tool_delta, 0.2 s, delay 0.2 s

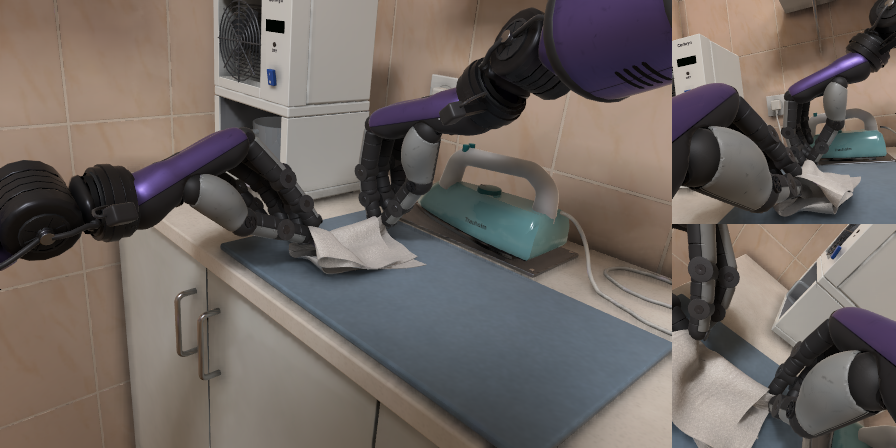R 105 305 834, -8 98 19, -61 -19 77, 0, tips 27 78 214, 37 103 219, 8 91 217, -22 93 213, -49 98 191. L -32 294 739, 76 59 27, -25 65 -72, 0, tips 25 -69 219, 36 -91 220, 7 -88 219, -22 -88 212, -48 -91 192. Camera 1204, 3 37 93, 100 -7 0

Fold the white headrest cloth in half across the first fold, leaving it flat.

R503500501500500501500t502514495i499487496m500498499r500500500l500501500 L496500499500501500500t504472489i499516494m501507496r500500500l500500500
